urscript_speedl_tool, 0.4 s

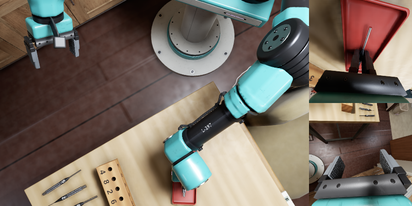R -263 716 197, -10 75 -66, -79 -46 -41, 94. L 93 965 -140, -1 98 -17, 100 1 -4, 11. Camera 986, -1 99 10, 100 1 0

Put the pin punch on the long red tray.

speedl(in_tool([0.000, 0.000, 0.000, 0.00, 0.00, 0.00]), a=5) # right
rq_move(0) # right
speedl(in_tool([0.000, 0.000, 0.000, -0.01, 0.00, 0.00]), a=5) # left
rq_move(184) # left
